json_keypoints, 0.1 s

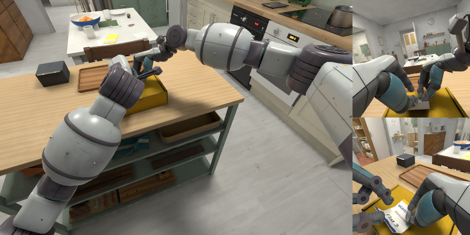R 845 -134 95, -25 52 -82, 90 43 0, 0, tips 21 47 153, 24 71 155, 9 54 93. L 788 -105 152, 51 -29 -81, -86 -25 -45, 2, tips 22 -43 153, 24 -76 155, 9 -54 93. Base. Camera 216 -33 516, 63 -28 -72, -41 -91 0
{"right": {"points": [875.0, -196.0, 192.9, 836.1, -138.4, 94.6, 854.1, -129.8, 94.5], "thumb": [20.6, 46.8, 153.0], "index": [24.3, 70.7, 154.7], "middle": [8.6, 54.0, 92.7]}, "left": {"points": [726.2, -70.5, 249.5, 778.3, -108.2, 147.5, 797.0, -102.7, 157.4], "thumb": [22.0, -42.6, 152.7], "index": [23.6, -75.6, 155.5], "middle": [8.7, -54.2, 92.6]}, "base": [0.0, 0.0, 0.000]}

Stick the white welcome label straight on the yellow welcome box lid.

{"right": {"points": [874.9, -196.0, 187.0, 835.0, -139.2, 88.6, 854.9, -129.7, 88.4], "thumb": [15.5, 40.5, 154.0], "index": [23.9, 70.9, 154.7], "middle": [8.7, 54.0, 92.8]}, "left": {"points": [727.3, -70.7, 248.6, 778.4, -108.6, 146.2, 798.8, -102.6, 156.9], "thumb": [21.4, -41.0, 153.1], "index": [23.4, -76.2, 154.6], "middle": [8.7, -54.5, 92.3]}, "base": [0.1, -0.1, 0.000]}
